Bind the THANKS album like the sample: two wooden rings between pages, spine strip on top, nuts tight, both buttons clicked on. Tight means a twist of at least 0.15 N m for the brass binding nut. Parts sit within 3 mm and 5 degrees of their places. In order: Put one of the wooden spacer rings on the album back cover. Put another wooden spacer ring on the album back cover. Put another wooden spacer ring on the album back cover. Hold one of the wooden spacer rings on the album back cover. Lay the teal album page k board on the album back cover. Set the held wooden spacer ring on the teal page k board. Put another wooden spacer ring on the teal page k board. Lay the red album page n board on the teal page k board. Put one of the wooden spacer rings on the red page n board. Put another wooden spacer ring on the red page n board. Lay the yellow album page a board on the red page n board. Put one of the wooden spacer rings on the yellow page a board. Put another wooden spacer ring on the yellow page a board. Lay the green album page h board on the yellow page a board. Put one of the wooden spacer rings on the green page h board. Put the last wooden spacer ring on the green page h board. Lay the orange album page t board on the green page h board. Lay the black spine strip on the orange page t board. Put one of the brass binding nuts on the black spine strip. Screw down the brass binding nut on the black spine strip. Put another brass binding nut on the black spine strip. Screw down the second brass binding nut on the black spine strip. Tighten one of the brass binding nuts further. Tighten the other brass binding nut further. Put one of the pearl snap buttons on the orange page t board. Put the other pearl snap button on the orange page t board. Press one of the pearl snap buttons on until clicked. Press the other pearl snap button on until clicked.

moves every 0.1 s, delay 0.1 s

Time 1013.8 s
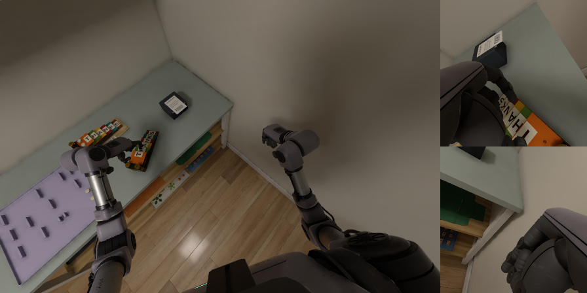C569 R554658318500600500456500590000t521544580i520548625m505543575r489540566l473537560e589648230 L393666302500600500458500409026t515480609i524422612m505456575r489460566l473463559e413637209 E483569

L448506467500484500500i499510499
L449510468500484500500i499505500
L450513469500484500500i499504500
L449516469500484500500
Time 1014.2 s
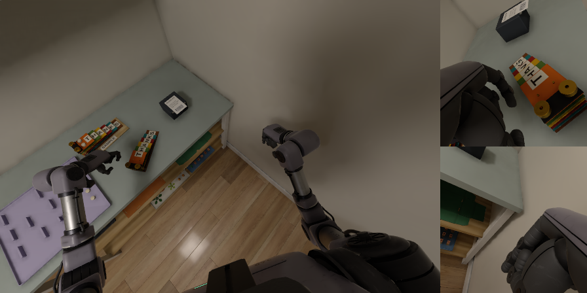C569 R554658318500600500456500590000t521544580i520548625m505543575r489540566l473537560e589648230 L372669289500600500480500402016t515475608i523432609m505456575r489460566l473463559e400630192 E483569

L449518469500484500500t500503500i500501500
L450519469500484500500t501496499i500506498m500500498r500500499l500500499
L450519469500484501500t500501500i500500501m500501500r500500501l500499500
L451518470500485501500t500498499i500502499r500499500
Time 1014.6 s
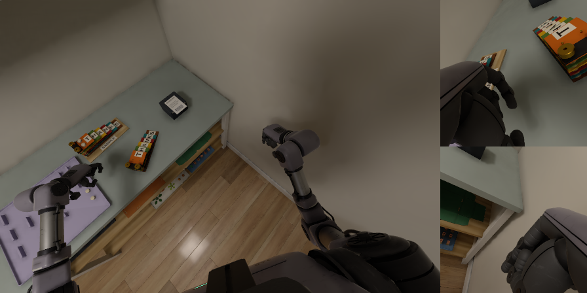C569 R554658318500600500456500590000t521544580i520548625m505543575r489540566l473537560e589648230 L352676276501600500502500400013t516474608i522436609m505456574r489460565l473463559e393622183 E483569

L453518471500486501500t500501500i500497501m500500501r500500501l500500501
L463518477500488500500
L476516484500492501500t500500501
L488511492
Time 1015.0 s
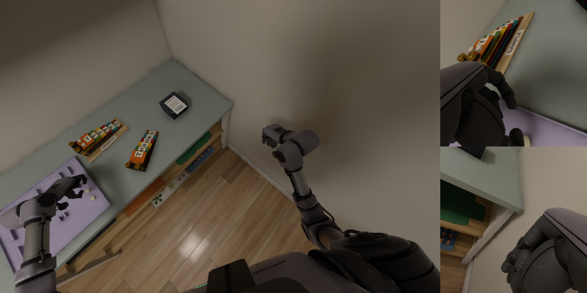C569 R554659318500600500456500590000t521544580i520548625m505543575r489540566l473537560e589648230 L334684266501600500521500402014t516474608i523433609m505457574r489460566l473462560e391620182 E483569

hold
hold
hold
hold
hold
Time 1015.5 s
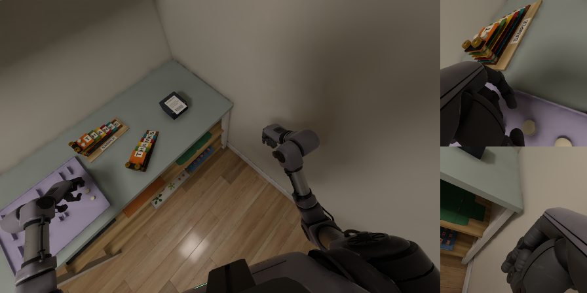C569 R554658318500600500456500590000t521544580i520548625m505543575r489540566l473537560e589648230 L333686264500600500522500403014t516474609i523433610m505456574r489460566l473462560e391620183 E483569

L500500501
hold
hold
hold
L500512500
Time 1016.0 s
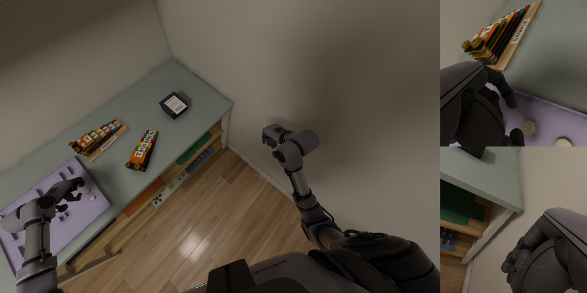C569 R554658318500600500456500590000t521544580i520548625m505543575r489540566l473537560e589648230 L333686264500600500522500402014t516474609i523433610m505456574r489460566l473462560e391620183 E483569

L501523500
L502525500
L501517500
L499508500
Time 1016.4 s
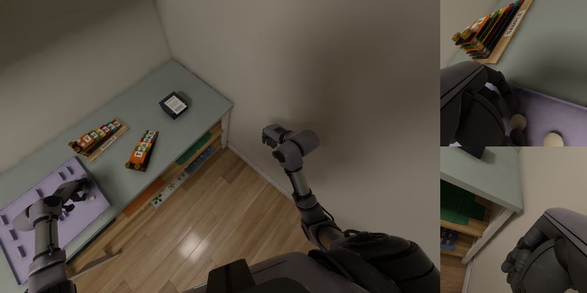C569 R554658318500600500456500590000t521544580i520548625m505543575r489540566l473537560e589648230 L333694264500600500522500402014t516474609i523433610m505456574r489460566l473462560e394624187 E483569

L499503500
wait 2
Lt500496500i500503500
Lt500495500i500505500
hold
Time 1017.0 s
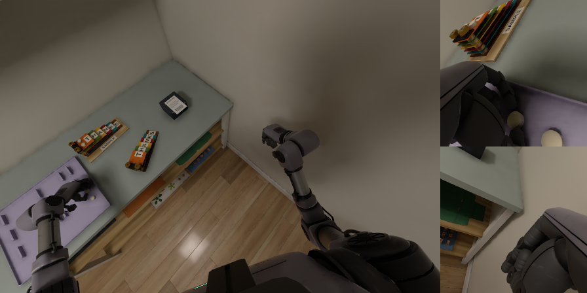C569 R554659318500600500456500590000t521544580i520548625m505543575r489540566l473537560e589648230 L333695264500600500522500402010t516471608i522436610m505456574r489460566l473462560e394624188 E483569

Li500505500
Li500505500
Lt500503500i500501500
Lt500500499i500502499m500500498r500500498l500500498
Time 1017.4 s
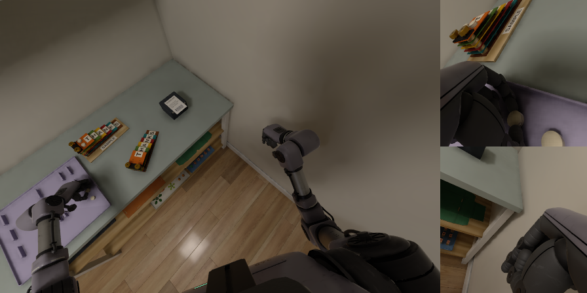C569 R554658318500600500456500590000t521544580i520548625m505543575r489540566l473537560e589648230 L333695265500600500522500402008t516471609i522439610m505456574r489460566l473462560e394624188 E483569

Lt501497498i500502498m500500497r500500497
Lt501495498i500504498m500500497r500500497l500500497
Lt500495499m500500497r500500497
Lm500500497r500500497l500500498
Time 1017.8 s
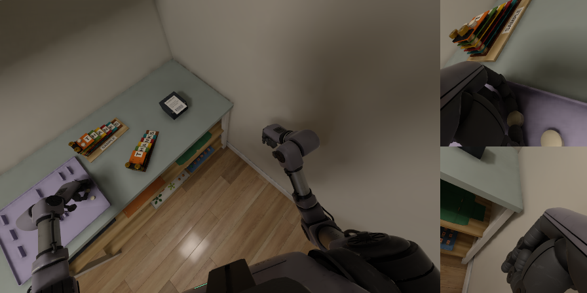C569 R554658318500600500456500590000t521544580i520548625m505543575r489540566l473537560e589648230 L333695264500600500522500402006t515470608i522440609m505456570r489460562l473462557e394624188 E483569

Lm500500497r500500497l500500498
Lm500500497r500500497l500500498
Lm500500497l500500498
hold
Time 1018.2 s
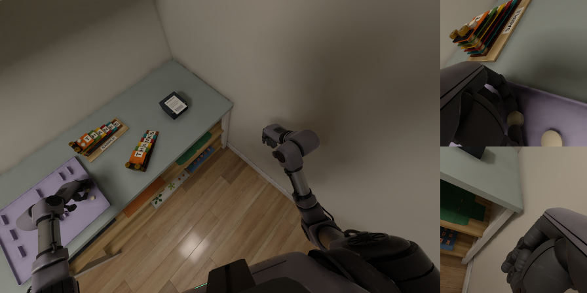C569 R554658318500600500456500590000t521544580i520548625m505543575r489540566l473537560e589648230 L333695264500600500522500402006t515469608i522440609m505456567r489460559l473462555e394624188 E483569

L500497500m500499497r500499499l500499498
L500492500
L504484502500497500500
L511477507500493500500t501496499i499504499r500499499l500499499
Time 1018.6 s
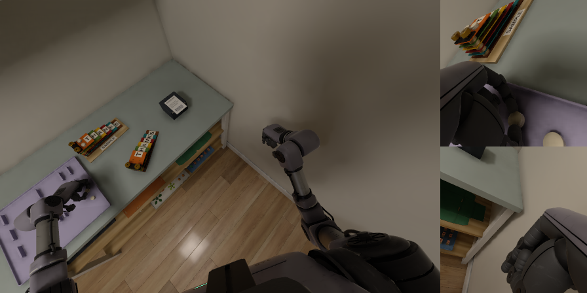C569 R554658318500600500456500590000t521544580i520548625m505543575r489540566l473537560e589648230 L333692265500600500523500403006t515469608i522440609m505455564r488459558l473462553e393623186 E483569

L523473515500488499500
L535473523500482499500
L543472528500477500500
L545471529500475500500
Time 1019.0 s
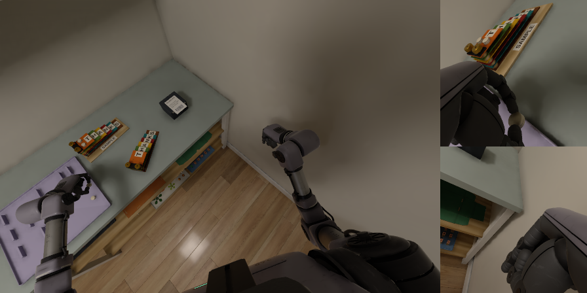C569 R554658318500600500456500590000t521544580i520548625m505543575r489540566l473537560e589648230 L345680273500600500545500411006t515469608i522441610m505455564r488458558l472461552e398627181 E483569

L547474531500473500500
L547482532500473500500
L549493534500472500500
L552501535500471499500
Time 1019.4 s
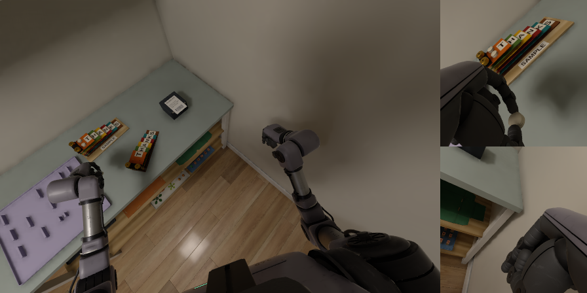C569 R554658318500600500456500590000t521544580i520548625m505543575r489540566l473537560e589648230 L364672285499600501575501434006t515469608i522441610m505455564r488458558l472461552e417642196 E483569

L551506534499472499500
L549507532499474500500
L541506527499479500500
L529505519499485500500
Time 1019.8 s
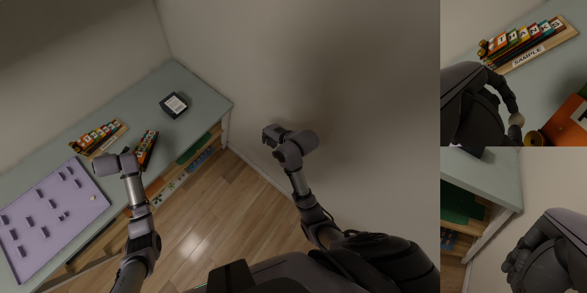C569 R555658319500600500456500590000t521544580i520548625m505543575r489540566l473537560e589648230 L383674298500600500594500465006t515469608i522441610m505455564r488458558l472461552e442646218 E483569

L517503511499491500500
L508502505500495500500
L504501503
L502501502500499500500
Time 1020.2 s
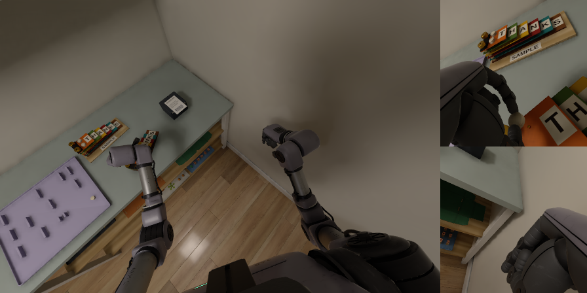C569 R554658318500600500456500590000t521544580i520548625m505543575r489540566l473537560e589648230 L388675301500600500597500474006t515469608i522441610m505455564r488458558l472461552e448645223 E483569

hold
hold
L500508500
L501515501
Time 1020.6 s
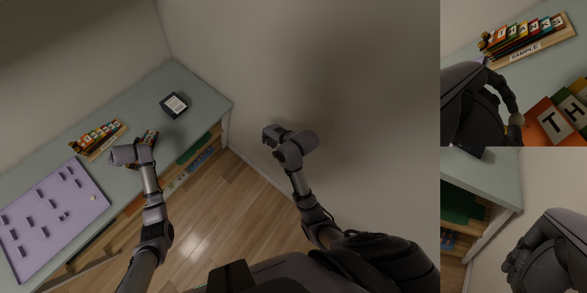C569 R554658318500600500456500590000t521544580i520548625m505543575r489540566l473537560e589648230 L388676301500600500597500475006t515469608i522441610m505455564r488458558l472461552e448645223 E483569

L502515500
L501509501
L500504500
hold
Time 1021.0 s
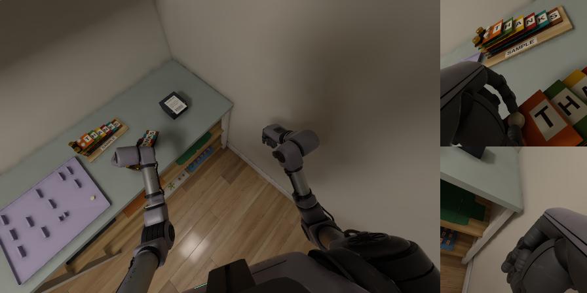C569 R554658318500600500456500590000t521544580i520548625m505543575r489540566l473537560e589648230 L389681302500600500597500475006t515469608i522441610m505455564r488458558l472461552e448645223 E483569

hold
hold
Lt501498499i500502499
Lt500500499i500501500
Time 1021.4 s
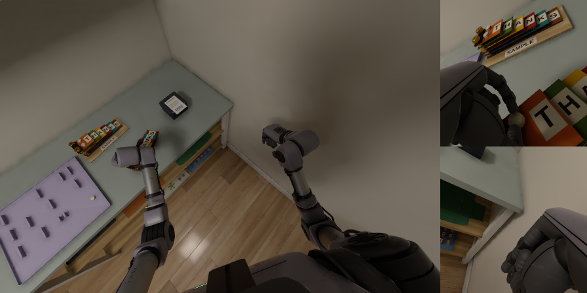C569 R554658318500600500456500590000t521544580i520548625m505543575r489540566l473537560e589648230 L389681302500600500597500475006t515469608i522440610m505455564r488458558l472461552e448645223 E483569

Lt500501500i500499500
Lt500501500
Lt500501500i500499500
Lt500502500i500498500
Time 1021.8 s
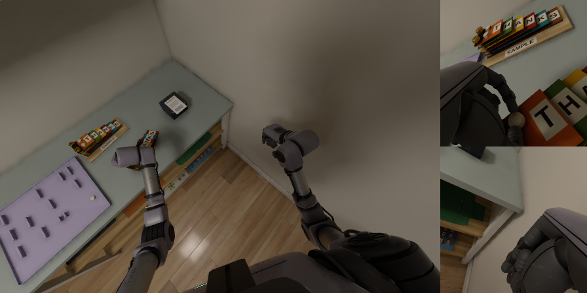C569 R554658318500600500456500590000t521544580i520548625m505543575r489540566l473537560e589648230 L389681302500600500597500475008t515471608i522439610m505455564r488458558l472461552e448645223 E483569

Lt500505500i500494500m500500501
Lm500501505r500501504l500501504
Lt500502500m500501507r500501505l500501505
Lm500501507r500501506l500501505
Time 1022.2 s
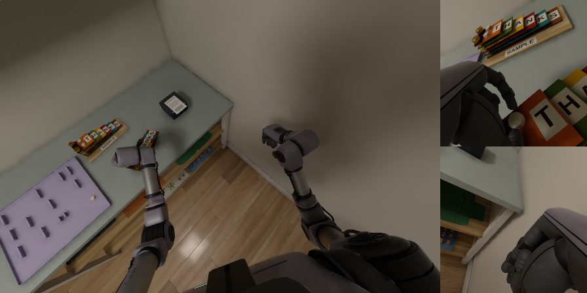C569 R554658318500600500456500590000t521544580i520548625m505543575r489540566l473537560e589648230 L389681302500600500597500475015t515475608i523434610m505456569r489459561l473462555e448645223 E483569

Lt501499500m500500505r500501505l500501504
hold
L499494499
L497485498m500500501
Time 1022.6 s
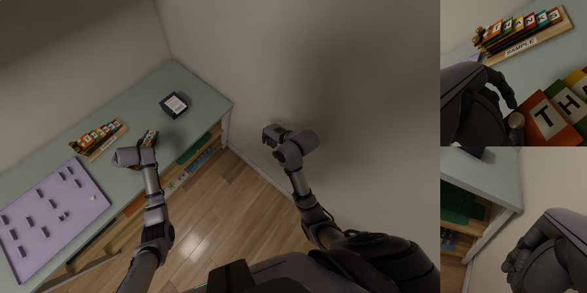C569 R554658318500600500456500590000t521544580i520548625m505543575r489540566l473537560e589648230 L389680301500600500597500475014t516474608i523433610m505456573r489460566l473463559e448645223 E483569

L488479489500501500500
L473479474500502500500
L461485461500503500500
L455493455500504500500
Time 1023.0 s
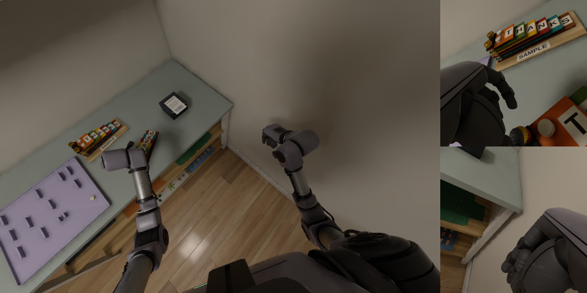C569 R554658318500600500456500590000t521544580i520548625m505543575r489540566l473537560e589648229 L379672292500600500596500472014t516474608i523433610m505456574r489460566l473463559e439646215 E483569

L454498455500504500500
L454500455500504500500
L454500455500504500500
L453500453499504500500
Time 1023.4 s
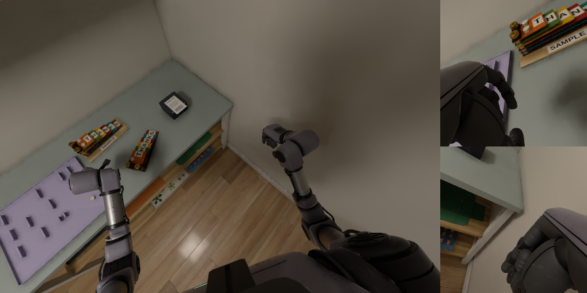C569 R554658319500600500456500590000t521544580i520548625m505543575r489540566l473537560e589648230 L361672274500600500594500467014t516474608i523433610m505456574r489460566l473463559e418642192 E483569

L455507456500504500500
L460521461500504500500
L469531469
L481533480500501500500
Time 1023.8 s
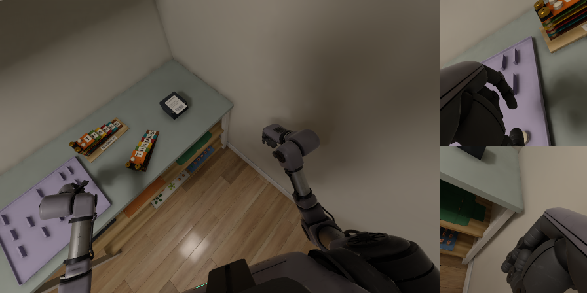C569 R554659318500600500456500590000t521544580i520548625m505543575r489540566l473537560e589648230 L345679258500600500592500462014t516474608i523433610m505456574r489460566l473463559e403630174 E483569

L491525490
L497513496
L499503499
hold
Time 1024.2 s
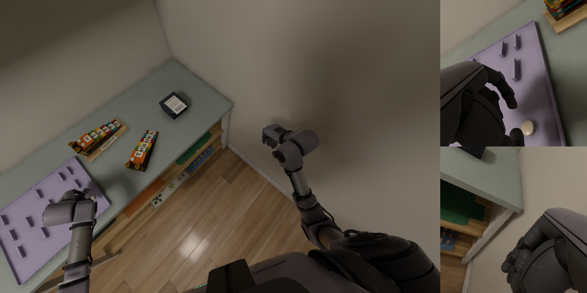C569 R554658318500600500456500590000t521544580i520548625m505543575r489540566l473537560e589648230 L342685255500600500592500461014t516474608i523433610m505456574r489460566l473463559e404631173 E483569

hold
L500513500
L500524500
L501525500
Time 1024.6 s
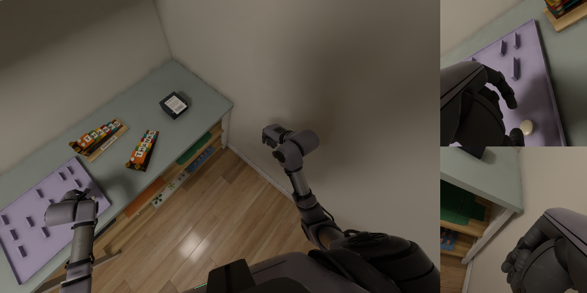C569 R554659318500600500456500590000t521544580i520548625m505543575r489540566l473537560e589648230 L342690255500600500592500462014t516474608i523433610m505456574r489460566l473463559e406633175 E483569

L501517500
L499508500
L499503500
hold
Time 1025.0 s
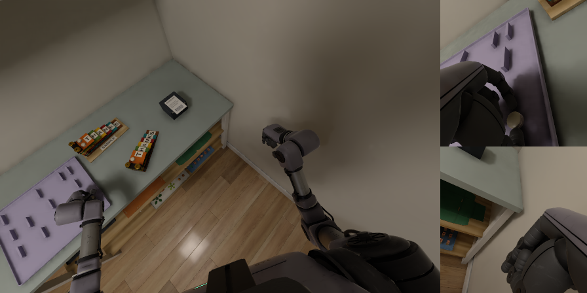C569 R554658318500600500456500590000t521544580i520548625m505543575r489540566l473537560e589648230 L342695255500600500592500461014t516474608i523434610m505456574r489460566l473463559e408635176 E483569

Li500499500
Lt500499500i500502500
Lt500495500i500505500
hold
Li500505500
Lt500498500i500504500
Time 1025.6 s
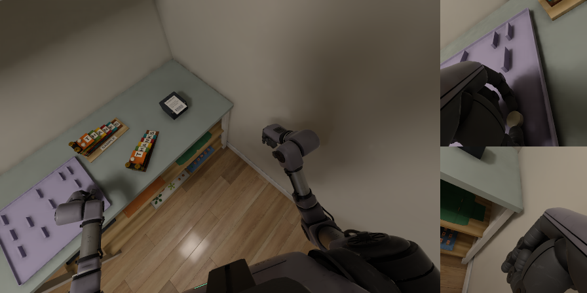C569 R554658318500600500456500590000t521544580i520548625m505543575r489540566l473537560e589648230 L342695255500600500592500461008t516470608i522438610m505456574r489460566l473463559e408635176 E483569

Lt500502500i500501500
Lt500500499i500502498m500500498r500499499l500500499
Lt501498498i500503498m500500497r500500497l500500497
Lt501495498i500504498m500500497
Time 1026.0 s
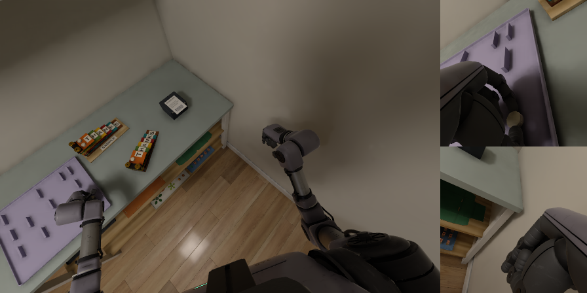C569 R554658318500600500456500590000t521544580i520548625m505543575r489540566l473537560e589648230 L342695255500600500592500462008t516471608i522440609m505456573r489460565l473463559e408635176 E483569

Li500504499m500500497r500500497
Lt500496499m500500497r500500497l500500498
Lm500500497l500500498
Lm500500497r500500497l500500498
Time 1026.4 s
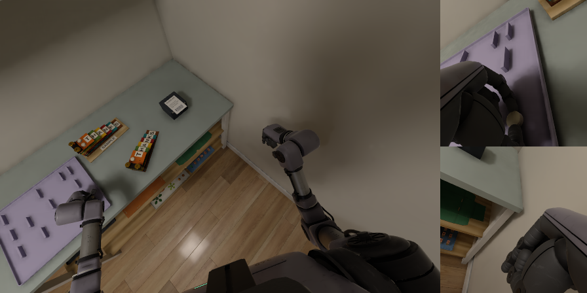C569 R554658318500600500456500590000t521544580i520548625m505543575r489540566l473537560e589648230 L342695255500600500592500461006t515470608i522440609m505456569r489460561l473463555e408635176 E483569

Lm500500497l500499498
hold
L500499500m500499498r500499499
L500494500
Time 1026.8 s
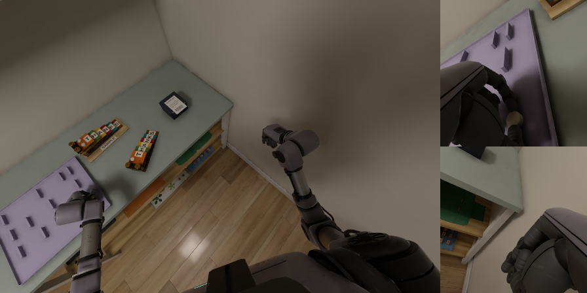C569 R554658318500600500456500590000t521544580i520548625m505543575r489540566l473537560e589648230 L342695255500600500592500461006t515470608i522440609m505456566r489460559l473462553e408635176 E483569

L501486500r500499499l500499499
L504473504500501500500
L510463509
L521457518500502500500
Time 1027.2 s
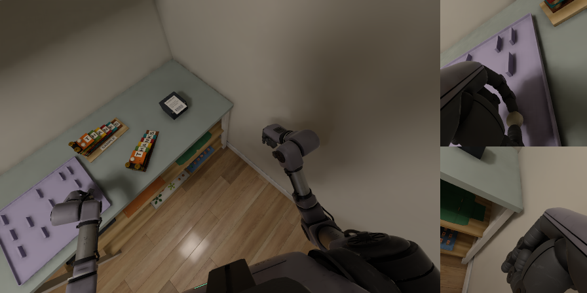C569 R554658318500600500456500590000t521544580i520548625m505543575r489540566l473537560e589648230 L344685257499600500592500461007t515470608i522440609m505455565r488459558l472461552e405632174 E483569

L532461526500502499500
L542470534500503499500
L547483539500503500500
L550493541500503500500
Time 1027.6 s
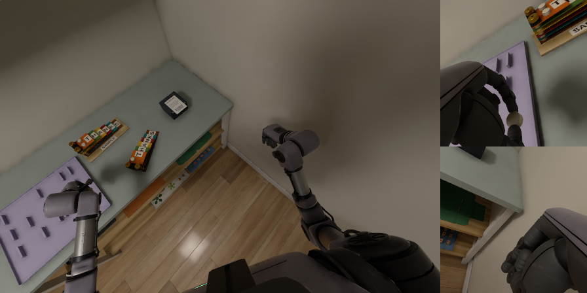C569 R554659318500600500456500590000t521544580i520548625m505543575r489540566l473537560e589648230 L359672269500600500591500458007t515470608i522440609m505455565r488459558l472461552e412639183 E483569

L551498542500503500500
L551501541500503500500
L551501542500503500500
L551503541499503499500
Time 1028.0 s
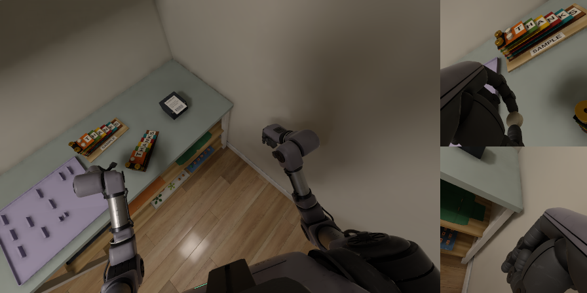C569 R554658318500600500456500590000t521544580i520548625m505543575r489540566l473537560e589648230 L377672284499600501589501454007t515470608i522440609m505455565r488459558l472461552e435648204 E483569

L547504539500503499500
L536507530500503500500
L526508520
L515507511500501500500
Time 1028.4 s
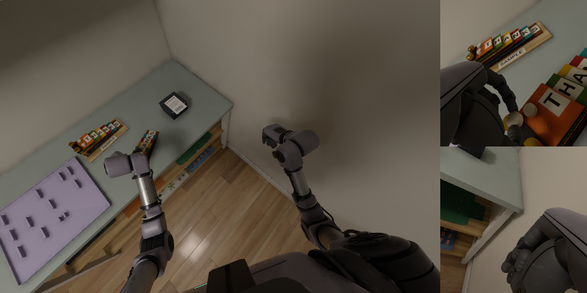C569 R555658319500600500456500590000t521544580i520548625m505543575r489540566l473537560e589648230 L394674298500600500587500451007t515470608i522440609m505455565r488459558l472461552e452648217 E483569

L508504507
L503502503
L501501501
hold
